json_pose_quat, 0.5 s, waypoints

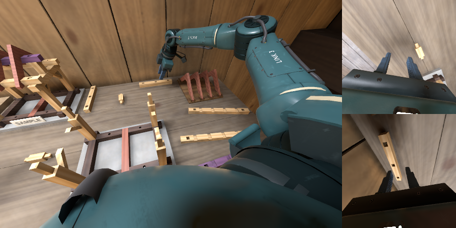R 652 -290 93, 33 21 -92, -92 30 -26, 35. L 432 381 121, 0 0 -100, 50 -87 0, 44. Base. Head -30 48. Camera 98 -39 429, 58 -33 -74, -50 -87 0
{"right": {"position": [0.652, -0.290, 0.093], "rotation": [0.198, -0.592, 0.781, -0.017], "gripper": 0.035}, "left": {"position": [0.432, 0.381, 0.121], "rotation": [0.001, 0.966, 0.260, 0.001], "gripper": 0.044}, "base": [0.000, 0.000, 0.000], "head": [-0.522, 0.838]}

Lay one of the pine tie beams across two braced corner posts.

{"right": {"position": [0.676, -0.295, 0.075], "rotation": [0.189, -0.593, 0.782, -0.046]}}
